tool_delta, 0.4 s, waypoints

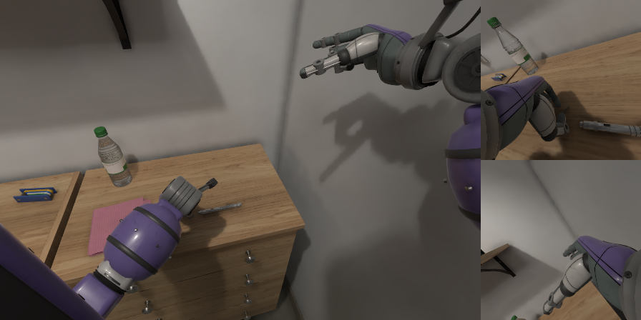R 123 119 411, -86 34 38, 37 -11 92, 72, tips 15 -12 123, 16 105 124, 6 44 75, -10 40 66. L -171 578 445, 11 99 11, 71 0 -70, 7, tips 17 -31 107, 18 -63 108, 6 -43 74, -10 -40 66. Camera 586, 0 64 77, 100 0 0

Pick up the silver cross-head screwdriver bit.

R500500500500500500499t500500500i500500500m500500500r500500500 L498500513t500500500i499500500m500500500r500500500
